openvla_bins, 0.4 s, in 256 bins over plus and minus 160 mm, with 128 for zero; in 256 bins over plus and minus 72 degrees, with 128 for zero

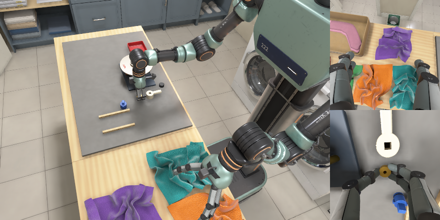R -132 -75 1205, -7 62 78, 35 75 -56, 16, tips 0 -19 145, 12 14 146, -12 14 146. L 70 234 659, -58 69 44, -45 -72 53, 126, tips 0 75 145, 12 -74 147, -12 -74 147. Base. Camera 933, 7 -62 -78

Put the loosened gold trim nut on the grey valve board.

128 127 127 128 128 128 58 128 118 129 128 138 129 128 138 129 128 128 128 128 128 128 255 128 128 128 128 128 128 128 128 128 128 128 128
